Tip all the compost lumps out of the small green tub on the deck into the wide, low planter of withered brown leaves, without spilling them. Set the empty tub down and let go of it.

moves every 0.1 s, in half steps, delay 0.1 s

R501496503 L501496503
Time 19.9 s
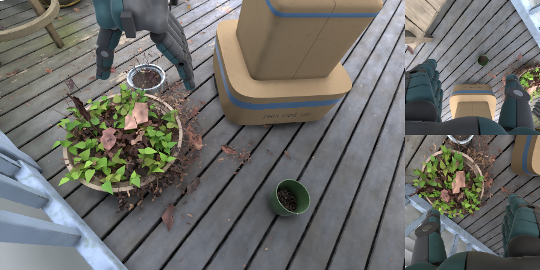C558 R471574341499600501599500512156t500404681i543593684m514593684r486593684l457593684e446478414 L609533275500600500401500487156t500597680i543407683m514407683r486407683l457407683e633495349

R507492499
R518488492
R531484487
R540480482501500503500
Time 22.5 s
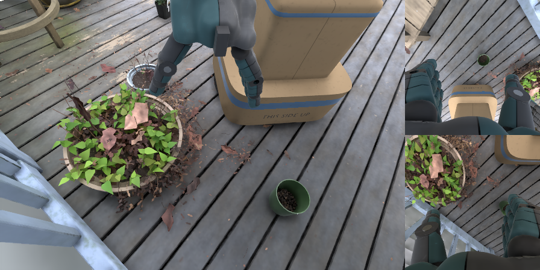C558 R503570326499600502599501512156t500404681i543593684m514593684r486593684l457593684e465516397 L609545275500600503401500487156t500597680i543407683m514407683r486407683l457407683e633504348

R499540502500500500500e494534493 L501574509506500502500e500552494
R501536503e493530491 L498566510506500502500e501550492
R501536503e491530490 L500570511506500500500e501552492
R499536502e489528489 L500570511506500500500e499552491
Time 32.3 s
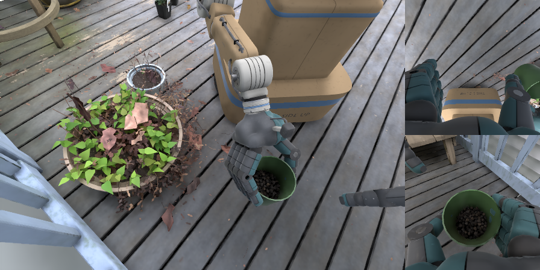C558 R545616293522565427404501472093t500436680i543555684m514555684r486555684l457555684e512574422 L608599282497598520401500487156t500597680i543407683m514407683r486407683l457407683e633547347

R424462517500536500500
R422462518499536502500
R420464521499536502500
R418466527499536502500
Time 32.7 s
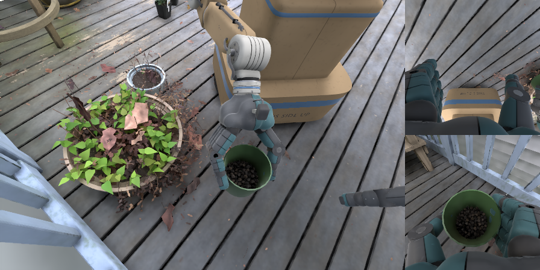C558 R527608297502565424400501499093t500436680i543555684m514555684r486555684l457555684e505570426 L608599282497598520401500487156t500597680i543407683m514407683r486407683l457407683e633547347

R414470532500536504500
R410472537503534508500
R411476539508532512500
R413480544514530514500
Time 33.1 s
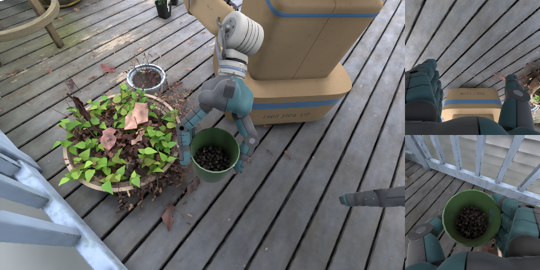C558 R508602304480566428403498524093t500436680i543555684m514555684r486555684l457555684e494564430 L608599282497598520401500487156t500597680i543407683m514407683r486407683l457407683e633547347

R413482549517528518500
R412484551518526518500
R413488555520522519500
R416490559523520518500
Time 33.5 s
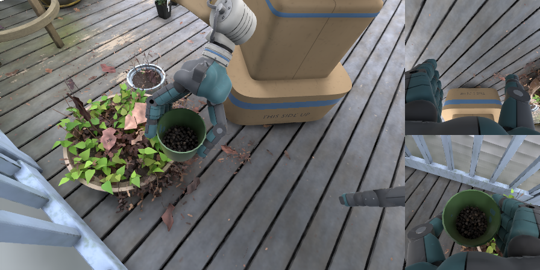C558 R489598315459570442411483542093t500436680i543555684m514555684r486555684l457555684e480556427 L608599282497598520401500487156t500597680i543407683m514407683r486407683l457407683e633547347

R419494562526518517500
R419494562527516518500
R422496565529512518500
R423498568529510518500
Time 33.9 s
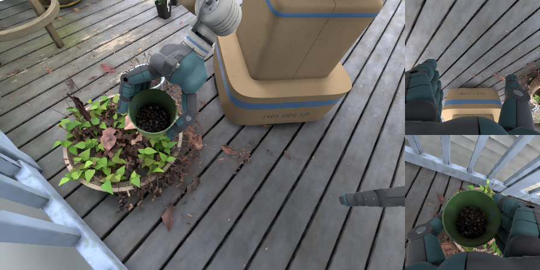C558 R471597328445573460419465547093t500436680i543555684m514555684r486555684l457555684e464541423 L608599282497598520401500487156t500597680i543407683m514407683r486407683l457407683e633547347

R423500572529510518500
R428502572530508517500
R436502567527504513500
R443502561523504512500
